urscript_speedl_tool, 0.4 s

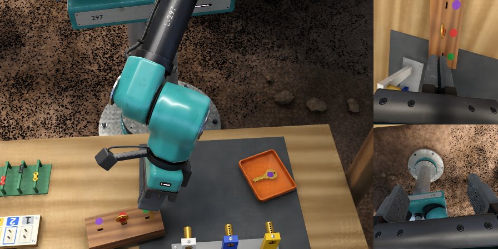R -273 459 622, 0 100 0, -98 0 -17, 94. L -65 703 354, -30 89 -33, -12 31 94, 2. Camera 793, 0 80 60, 100 0 0

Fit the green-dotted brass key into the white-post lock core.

speedl(in_tool([0.000, 0.000, 0.000, 0.00, 0.00, 0.00]), a=5) # right
rq_move(0) # right
speedl(in_tool([-0.033, 0.006, -0.012, 0.59, 0.19, 0.30]), a=5) # left
rq_move(255) # left
